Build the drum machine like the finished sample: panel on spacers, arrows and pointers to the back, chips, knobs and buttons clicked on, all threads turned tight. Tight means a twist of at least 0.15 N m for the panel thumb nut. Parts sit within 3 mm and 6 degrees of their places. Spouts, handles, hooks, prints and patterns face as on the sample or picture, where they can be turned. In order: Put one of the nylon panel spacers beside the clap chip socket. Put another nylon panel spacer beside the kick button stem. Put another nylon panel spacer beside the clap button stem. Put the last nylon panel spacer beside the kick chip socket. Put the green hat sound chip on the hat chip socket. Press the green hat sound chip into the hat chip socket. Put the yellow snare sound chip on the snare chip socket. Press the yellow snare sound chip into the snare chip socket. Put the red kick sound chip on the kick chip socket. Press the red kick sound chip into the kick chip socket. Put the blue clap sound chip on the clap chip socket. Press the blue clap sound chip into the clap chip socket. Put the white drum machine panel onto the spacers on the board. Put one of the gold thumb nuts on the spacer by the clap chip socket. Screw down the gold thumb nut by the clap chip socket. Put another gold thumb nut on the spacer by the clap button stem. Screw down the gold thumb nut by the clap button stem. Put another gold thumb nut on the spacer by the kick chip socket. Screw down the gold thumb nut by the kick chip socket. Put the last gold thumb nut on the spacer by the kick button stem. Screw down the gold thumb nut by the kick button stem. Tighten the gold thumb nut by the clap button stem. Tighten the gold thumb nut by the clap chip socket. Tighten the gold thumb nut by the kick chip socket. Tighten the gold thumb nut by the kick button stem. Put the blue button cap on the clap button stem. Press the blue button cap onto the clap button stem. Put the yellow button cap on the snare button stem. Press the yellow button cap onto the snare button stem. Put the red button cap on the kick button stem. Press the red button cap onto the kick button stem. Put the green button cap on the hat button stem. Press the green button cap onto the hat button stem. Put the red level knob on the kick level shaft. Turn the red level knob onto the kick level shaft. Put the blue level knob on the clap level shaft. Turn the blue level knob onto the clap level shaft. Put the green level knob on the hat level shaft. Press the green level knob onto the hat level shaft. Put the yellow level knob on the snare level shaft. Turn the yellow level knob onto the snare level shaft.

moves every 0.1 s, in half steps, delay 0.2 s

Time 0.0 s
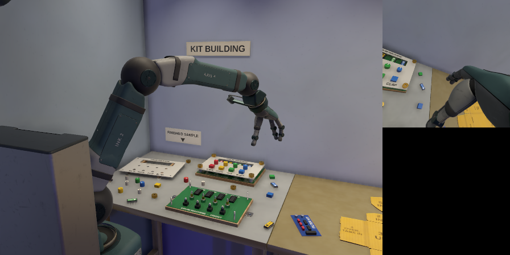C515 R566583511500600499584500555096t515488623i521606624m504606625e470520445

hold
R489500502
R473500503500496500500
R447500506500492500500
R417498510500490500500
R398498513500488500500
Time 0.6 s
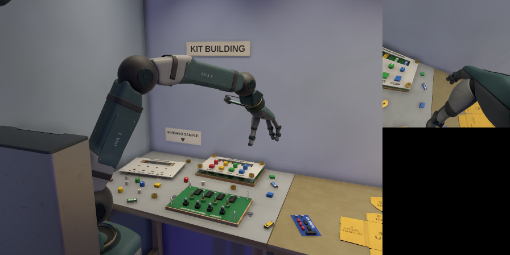C515 R560583512500600499582500557096t515488623i521606624m504606625e466518444

R391498516500486500500
R392500517499484502500
R391500516499482502500
R390500518500482500500
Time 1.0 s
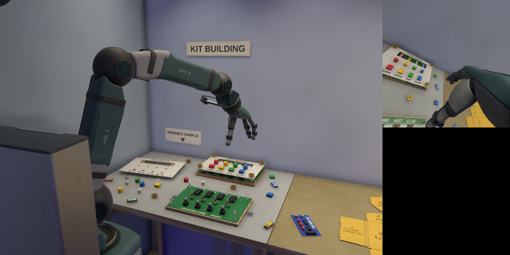C515 R538583515501600500576500565096t515488623i521606624m504606625e452513437

R390500518502482501500
R389500519499480502500
R389500519499478502500
R387498518499478502500
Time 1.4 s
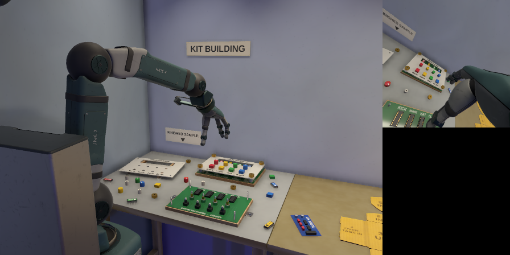C515 R515583518501600500565499576096t515488623i521606624m504606625e441511429

R387498518499476502500
R389500519499476502500
R386500520500474503500
R384498519502474501500
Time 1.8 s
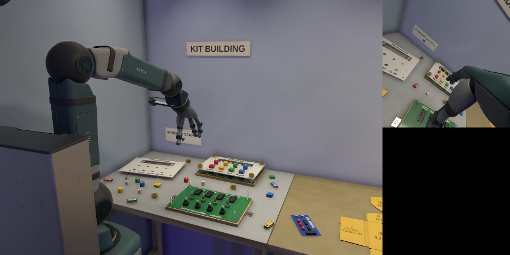C515 R492583521501600500551500586096t515488623i521606624m504606625e435511420

R384498519502472501500
R386500520499470502500
R386500520499470502500
R384500519500470503500
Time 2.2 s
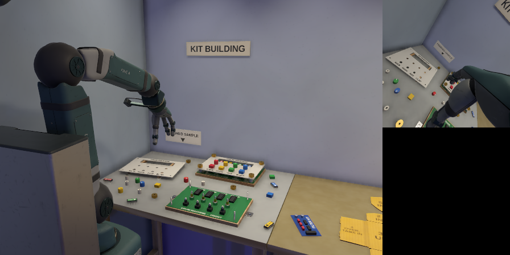C515 R465583524501600500529500596096t515488623i521606624m504606625e433511414

R382498517500470503500
R385498517500470503500
R385500517499470502500
R402500514499476502500
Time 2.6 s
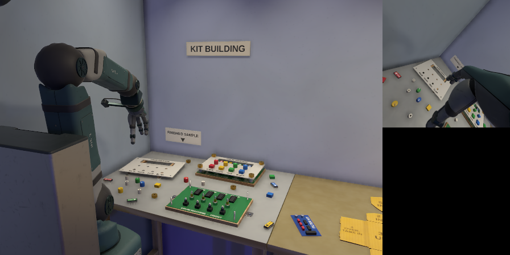C515 R445583527501600500511500599096t515488623i521606624m504606625e436512412

R429498511500484503500
R457498506502490501500
hold
hold
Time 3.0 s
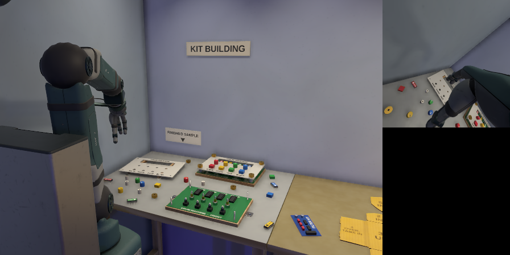C515 R431583529500600500497500600096t515488623i521606624m504606625e437511414

hold
hold
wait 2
R500496500
R500490500e499488502
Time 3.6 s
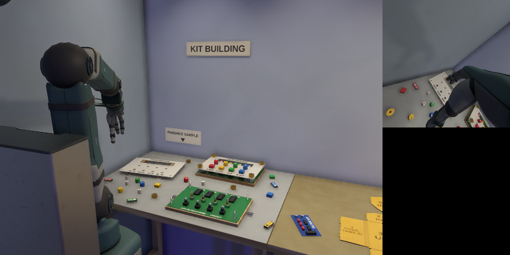C515 R430583529500600500496500600096t515488623i521606624m504606625e437511414

R500480500e499478502
R500474500e499472502
R500468500e499468502
R500462500e500462500
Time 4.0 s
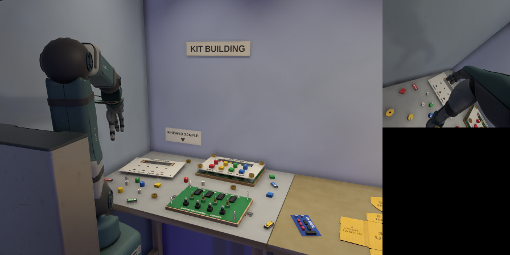C515 R430579529500600500496500600096t515488623i521606624m504606625e437508414

R500454500e500458500
R500448500e501458498
R500452500e500458500
R500456500e500458500
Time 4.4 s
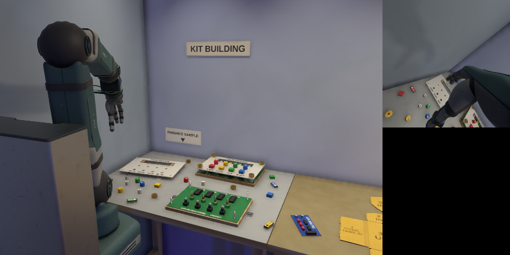C515 R430569529500600500496500600096t515488623i521606624m504606625e437499414

R500460500e500458500
R500460500e500458500
R500458500e500458500
R500458500e500458500
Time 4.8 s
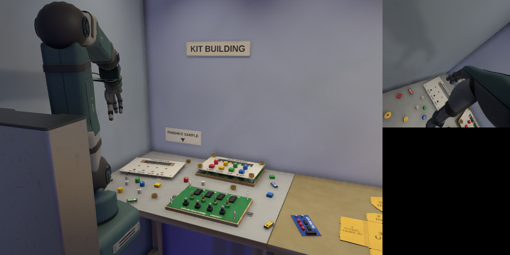C515 R430559529500600501496499600096t515488623i521606624m504606625e437490414

R500456500e500458500
R500458500e500458500
R500458500e500458500
R500460500e500458500
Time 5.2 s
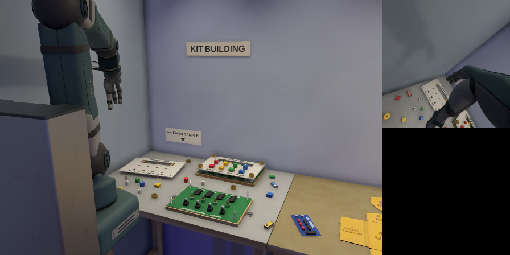C515 R430550529500600501496499600096t515488623i521606624m504606625e437480413

R500458500e500458500
R501458498e500458500
R500456500e500458500
R500458500e499458502
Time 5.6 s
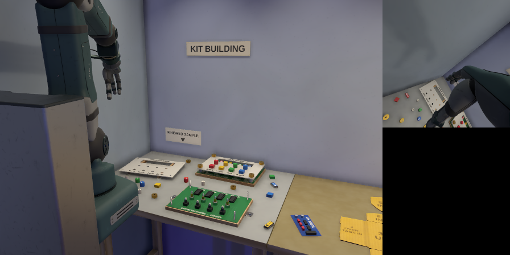C515 R430541529500600500496500600096t515488623i521606624m504606625e437471413

R500460500e499458502
R500460500e500458500
R500460500e499458502
R500458500e500458500
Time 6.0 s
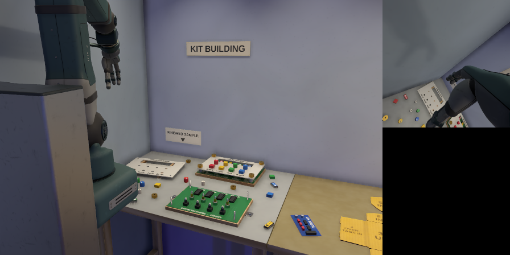C515 R430532529500600500496500600096t515488623i521606624m504606625e437462413

R500456500e500458500
R500458500e500458500
R500460500e499458502
R500456500e500458500
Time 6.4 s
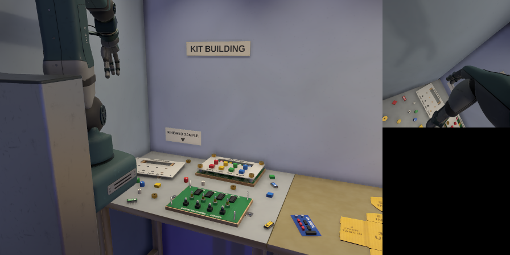C515 R430523529500600501496499600096t515488623i521606624m504606625e437453413

R500456500e500458500
R501458498e500458500
R501458498e500458500
R500458500e499458502
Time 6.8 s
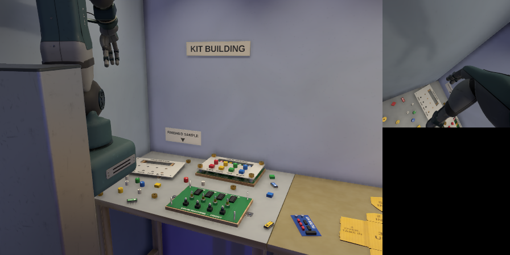C515 R430514529500600500496500600096t515488623i521606624m504606625e437444413

R500460500e500458503
R500458500e499458502
R500458500e499458502
R500462500e500458503
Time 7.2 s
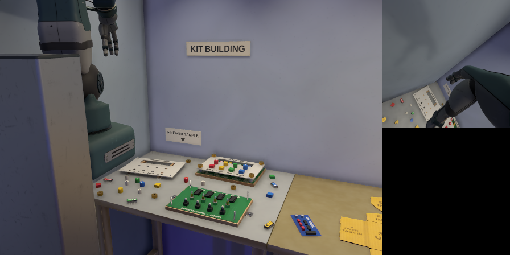C515 R430505529500600500496500600096t515488623i521606624m504606625e437434413

R500470500e499458504
R500476500e499466504
R500484500e500480503
hold
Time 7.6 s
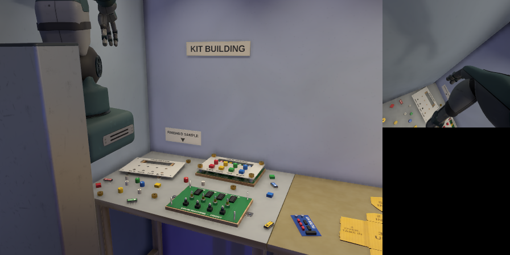C515 R430498529500600500496500600096t515488623i521606624m504606625e437426414

hold
hold
B500500497
B499500491
B497500481
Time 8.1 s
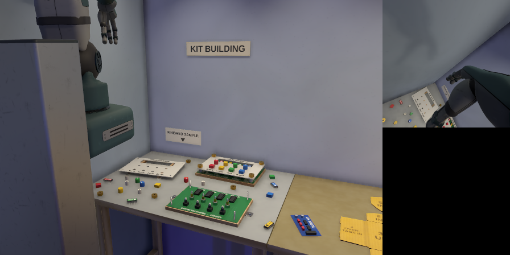C515 R430497529500600500497500600096t515488623i521606624m504606625e437425414

B495500471
R501498498 B494500462
R503498500 B493500454
B492500446
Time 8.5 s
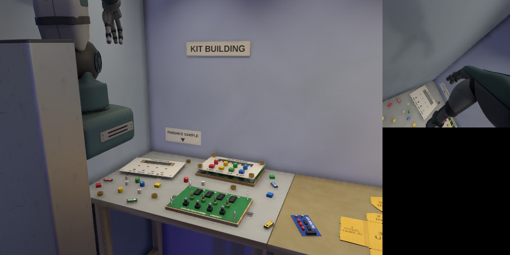C515 R437497528500600500503500600096t515488623i521606624m504606625e437425412

B491501439
B491501433
B490501428
B489501425
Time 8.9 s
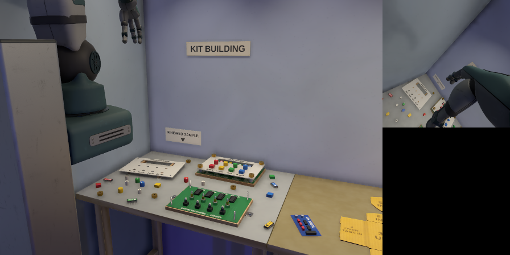C515 R458497521500600500523499597096t515488623i521606624m504606625e435425407

R501500498 B488501422
B488501420
B488501418
B488501419
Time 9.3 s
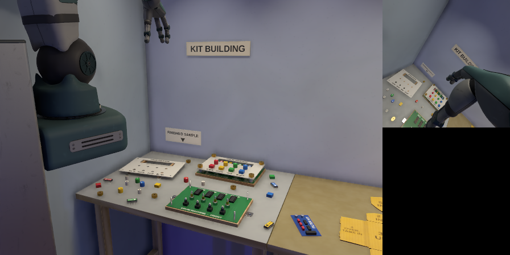C515 R481497507500600500545499589096t515488623i521606624m504606625e432425402

B488501421
B489501424
B490501427
B490501432
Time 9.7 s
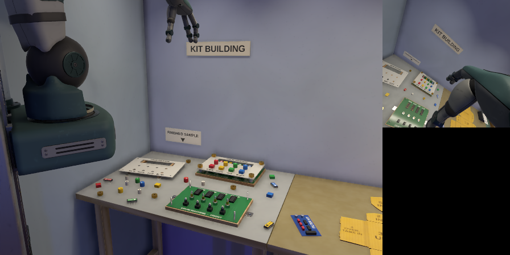C515 R498497490500600500563500578096t515488623i521606624m504606625e428425398

B491501438
B492501445
B493501453
R502500501 B494501461
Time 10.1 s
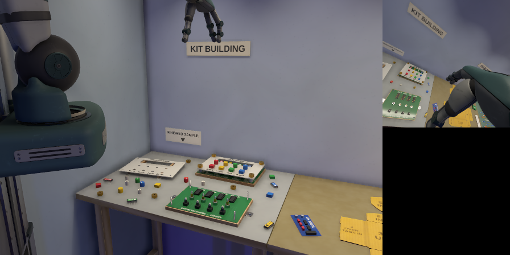C515 R512497469501600500578499562096t515488623i521606624m504606625e423425395

B495501469
B497500478
B498500487
R499500502 B502500495
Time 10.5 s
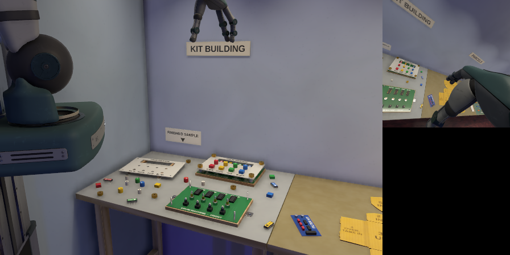C515 R516497460501600500584500555096t515488623i521606624m504606625e421425394

B512500497
B528500495
B542500490
B551500487
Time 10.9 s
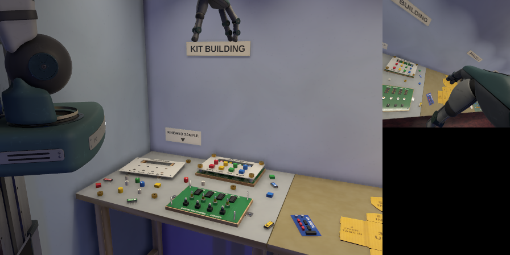C515 R520496459501600500585499553096t515488623i521606624m504606625e426425395

B555499486
B554499487
R498498499 B548500490
B537500493
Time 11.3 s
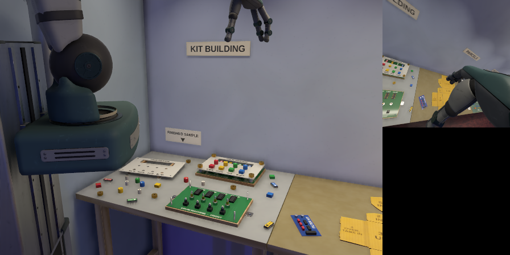C515 R544497458500600500586500550096t515488623i521606624m504606625e449425397

B522500494
R493498500500500500500 B508500499
R491496499 B501500511
B501500527
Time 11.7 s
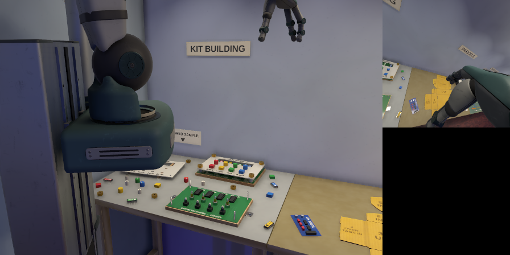C515 R560497458500600500587500549096t515488623i521606624m504606625e460425398

R502500501 B503500542
R503502502 B504500553
B505500562
B505500569
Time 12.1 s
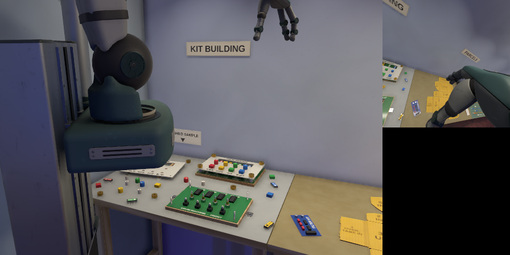C515 R554497467500600500583500556096t515488623i521606624m504606625e461425399

B506500573
R500500500 B506500573
B506500571
B505500567
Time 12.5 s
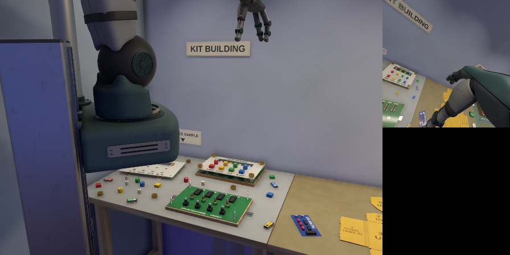C515 R541497487500600500569500572096t515488623i521606624m504606625e464425401

B504500559
B504500548
B503500536
R503500500 B502500523
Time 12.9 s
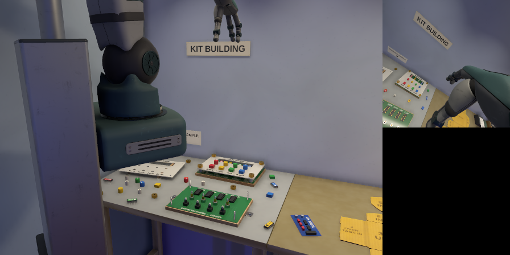C515 R523497504500600500553500585096t515488623i521606624m504606625e466425403

hold
R501500498
hold
hold
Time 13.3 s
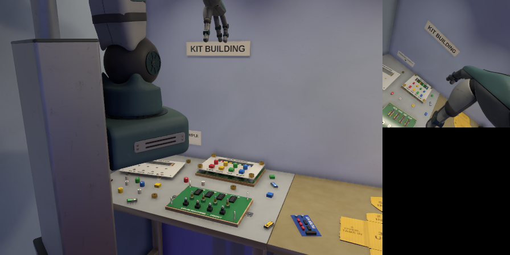C515 R520497506500600500549500587096t515488623i521606624m504606625e466425404

hold
hold
Rm500498500
Ri498500500m500481499
Ri496500500m500456485
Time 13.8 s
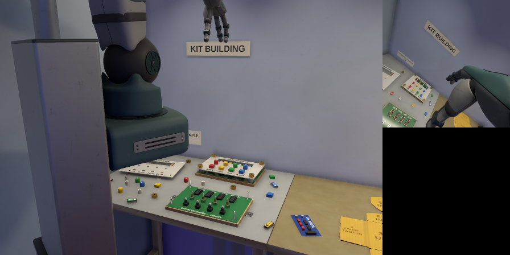C515 R520497506500600500549500587096t515488623i521606624m504606625e466425404

Ri495500500m501445462
Rm502459456
Ri498500500m502482469
Rm501496487
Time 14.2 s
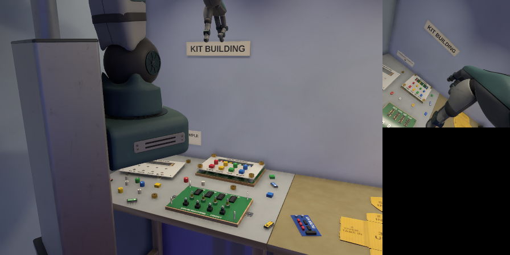C515 R520497506500600500549500587073t515488623i516605624m505548591e466425404

Rm500499494
Rt500501500i500499500m500500495
R499508502t500511501i500489501
R498524506t500514501i500488501
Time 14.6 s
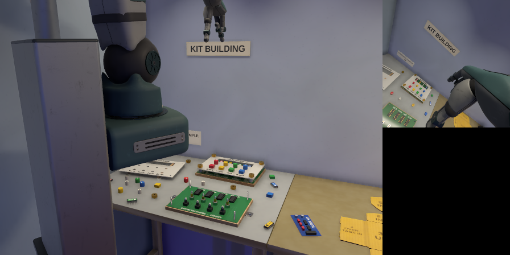C515 R520497506500600500549500587071t515488623i516605624m506544576e466425404

R496548512500498500500t500515501i500485501
R493574520500496500500t500513500i500486500
R491590523500494500500t500513500i500487500
R490596525500494500500t500513500i500488500
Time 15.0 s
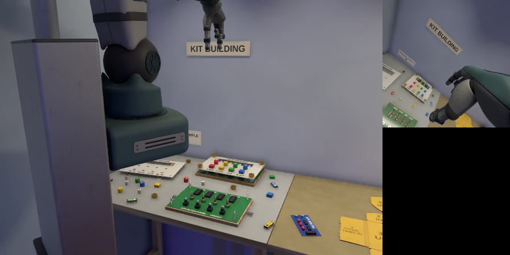C515 R519507509500600500548500588045t515505624i516587625m506544574e469424409

R490598525500494500500t500512500i500489500
R490598525i500495500
R490598525503496500500t500502500i500496500
R490598525501496498500t500502500i499498500
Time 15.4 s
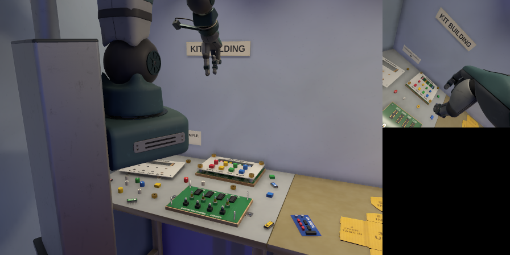C515 R517528514500600499544501590024t515519624i516574625m506544574e476425422

R490598525500494500500t500503499i500494499
R490598525t501515497i501484497m500500497
R492598526500496500500t500501500i500501500m500500501
R490598525500496500500m500500501
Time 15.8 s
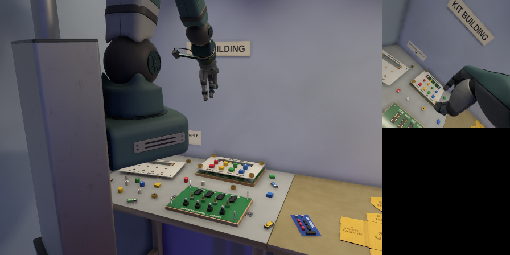C515 R515550519500600500541500591015t516525624i516566624m506544573e484430440

R490598525503496500500
R490596525503496500500
R490598525500496500500
R490598525500496500500t500499500
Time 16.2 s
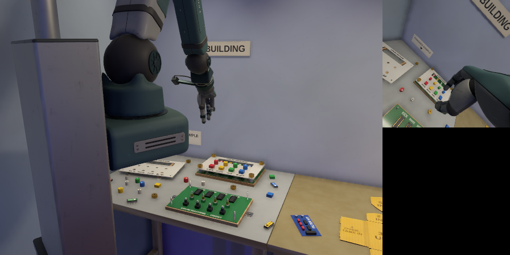C515 R513571525500600500538500592020t515523624i515572625m506544574e490440459

R490596525501496498500
R491592523501496498500
R492576519
R494552513500498500500
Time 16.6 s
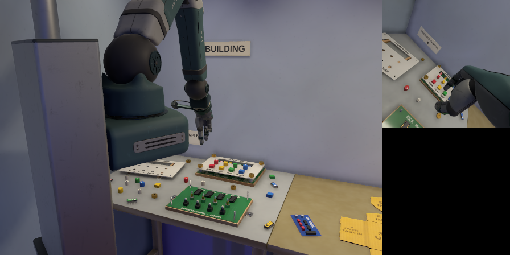C515 R511595531500600500535500594021t515522624i515572625m506544574e495456475

R497528505
R499510502
hold
hold
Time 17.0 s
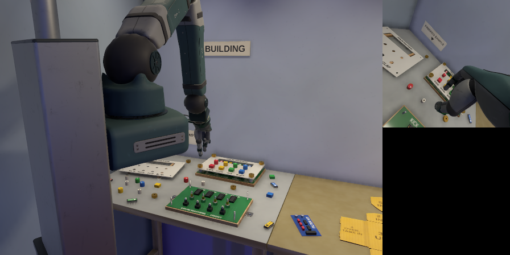C515 R511600532500600500534500594021t515522624i515572625m506544574e496463480

R500498500
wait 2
R500502500
R499514502
R499530504
R499556509
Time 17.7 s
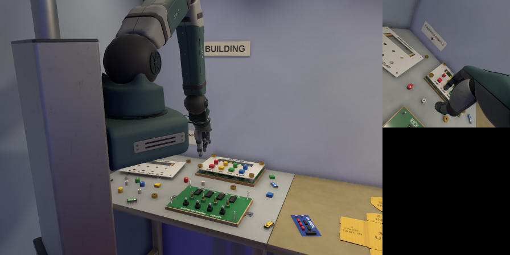C515 R511601532500600500534500594021t515522624i515572625m506544574e496464481

R498578510500498500500
R499588509
R499586504
R500566500
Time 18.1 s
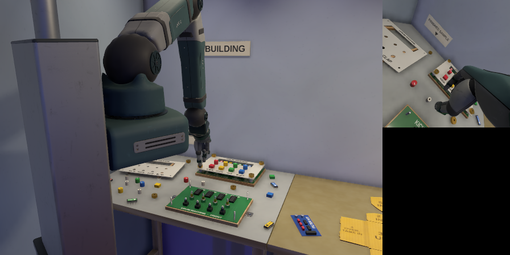C515 R510619534500600499533501594021t515522624i515572625m506544574e498478487

R500542500
R500520500
hold
hold
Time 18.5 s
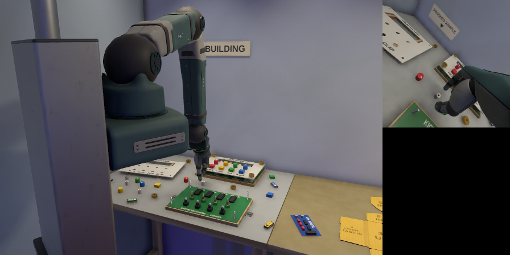C515 R510627534500600499533501594021t515522624i515572625m506544574e499487491

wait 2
R504506508t500505500i500496500
R507514515
R506522512i500496500
R503528507t500504500i500496500
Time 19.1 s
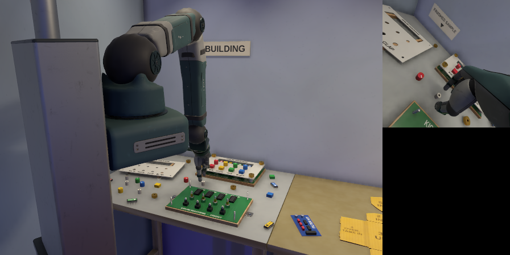C515 R511628536500600500533500594016t515525624i516569625m506544574e499489491

R502526504i500496500
R500522500t500503500i500496500
R501512498t500504500i500496500
Ri500496500
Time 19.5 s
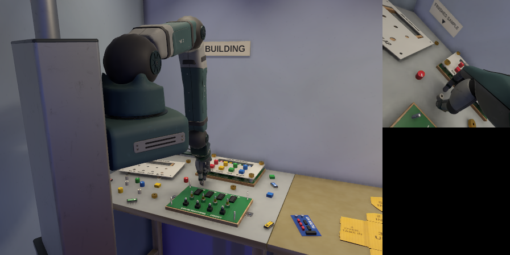C515 R512633537500600500533500594011t515529624i516566625m506544574e499495492

Rt500504500i500495500
R500500500t500504500i500495500
Ri500495500
Rt499500500i500498500
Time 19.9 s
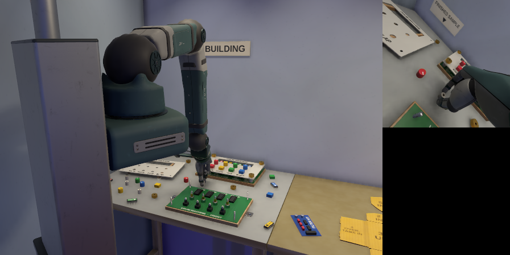C515 R512634537500600500533500594004t515533624i516560626m506544574e500495492

Rt500503499i501496499m500500499
Rt500508497i501492497m500500497
Rt501511496i501490496
Rt501510497m500500497
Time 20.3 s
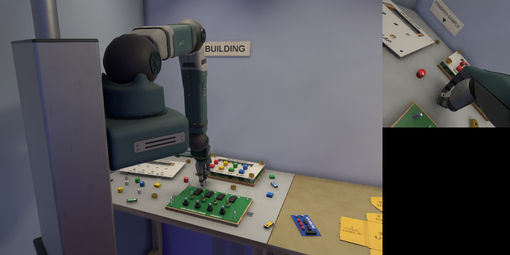C515 R512634537500600500533500594003t515533624i516558626m506544574e500495492

R500496500t501510497m500500497
R500482500t501507498i501494498m500500497
R502464497t501504499i501496499m500500497
R512442486500504500500m500500497
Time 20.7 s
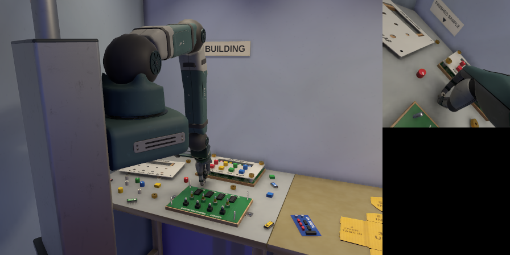C515 R511634537500600500533500594001t515534624i516558625m506544570e499494492

R528428474500508500500t500504499
R551442452500514500500t500505499
R568470435500520500500t500506499i501494498m500500499
R576490427500522500500t500507498i501493498m500500498
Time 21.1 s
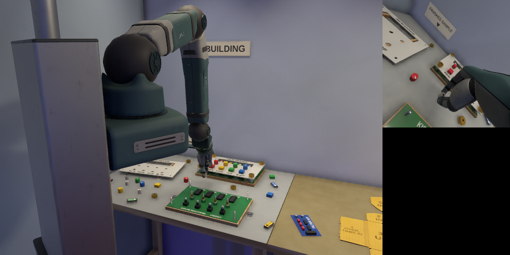C515 R516621533500600500537500593002t516534624i516558625m506544567e503481487

R579498426500524500500t500508498i501492498m500501498
R580500424500524500500i501491497m500501498
R581500423500526500500t500509497i501490496m500501498
R579502423500526500500
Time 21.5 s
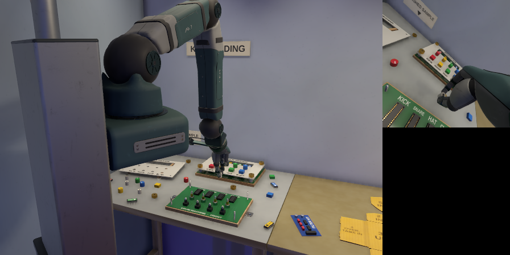C515 R534618516500600500555500584002t516535624i516558626m506545564e515478480

R574506430498522499500t500510497
R555514446498516499500
R536518467500510500500
R516512484500506500500
